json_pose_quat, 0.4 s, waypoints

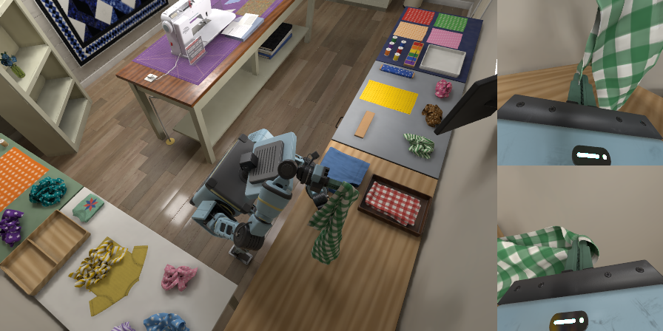R 567 -54 708, 99 13 -10, 9 1 100, 2. L 610 -15 200, 66 -75 -3, -75 -67 0, 2. Base. Camera 568 -606 1576, -33 46 -82, 87 49 -8
{"right": {"position": [0.567, -0.054, 0.708], "rotation": [0.443, 0.489, 0.555, 0.506], "gripper": 0.002}, "left": {"position": [0.610, -0.015, 0.200], "rotation": [0.285, 0.654, -0.294, 0.636], "gripper": 0.002}, "base": [0.000, 0.000, 0.000]}

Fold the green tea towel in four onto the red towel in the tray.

{"right": {"position": [0.566, -0.060, 0.705], "rotation": [0.418, 0.503, 0.546, 0.525], "gripper": 0.001}, "left": {"position": [0.608, -0.005, 0.203], "rotation": [0.271, 0.658, -0.298, 0.636], "gripper": 0.000}}
